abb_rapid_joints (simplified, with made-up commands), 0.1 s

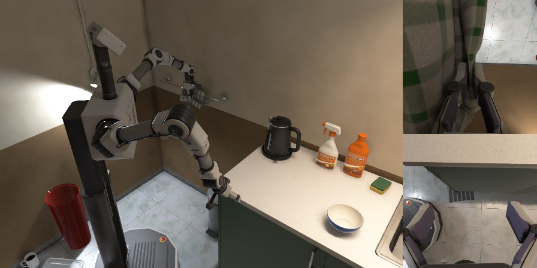R joints 124 24 110 93 -20 -162, 569 -273 126, 38 43 -82, 75 -66 0, 96. L joints 128 67 60 -43 -56 -79, 423 763 123, 0 0 -100, -71 -71 0, 7. Torso joints 832. Camera 414 -1326 1128, 3 85 -53, 100 -6 -3
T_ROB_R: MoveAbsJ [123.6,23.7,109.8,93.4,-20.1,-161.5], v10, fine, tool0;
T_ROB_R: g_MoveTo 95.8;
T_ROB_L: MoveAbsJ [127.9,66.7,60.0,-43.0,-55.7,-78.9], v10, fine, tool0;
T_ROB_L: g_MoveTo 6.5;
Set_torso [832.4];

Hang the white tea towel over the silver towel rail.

T_ROB_R: MoveAbsJ [123.7,23.9,110.0,93.6,-20.0,-161.8], v10, fine, tool0;
T_ROB_L: MoveAbsJ [136.7,69.0,62.2,-50.9,-60.9,-75.1], v400, fine, tool0;
